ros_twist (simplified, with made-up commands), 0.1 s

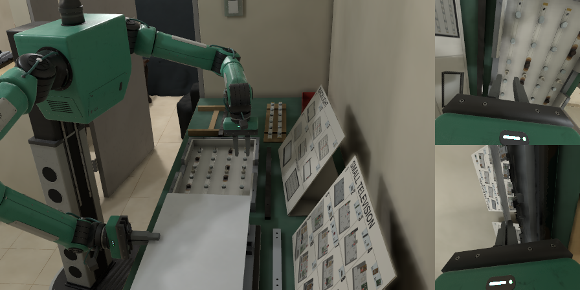R 494 -398 73, 97 25 -1, -1 1 -100, 2. L 585 73 98, 2 0 -100, -97 -24 -2, 26. Base. Camera 1009 -1196 814, -33 83 -46, 94 35 -5

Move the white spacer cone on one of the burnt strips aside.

right_twist: {linear: {x: 0.000, y: 0.000, z: 0.000}, angular: {x: 0.00, y: 0.00, z: 0.00}}
right_gripper: {position: 0.000}
left_twist: {linear: {x: -0.148, y: 0.002, z: -0.080}, angular: {x: 0.00, y: 0.00, z: 0.00}}
left_gripper: {position: 0.026}
cmd_vel: {linear: {x: 0.000, y: 0.000}, angular: {z: 0.00}}
